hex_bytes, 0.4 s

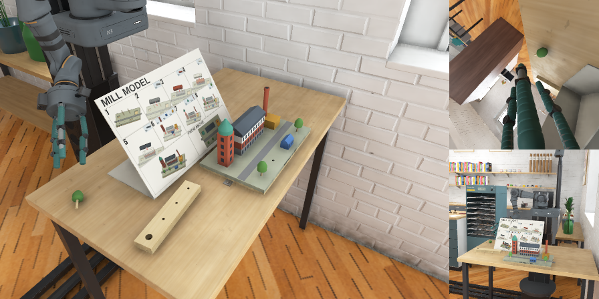R -409 528 642, 19 48 -86, -10 88 47, 58. Base. Camera 650, 0 61 79, 100 0 0

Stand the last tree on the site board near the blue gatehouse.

7FE94B9358008008008BE800800800
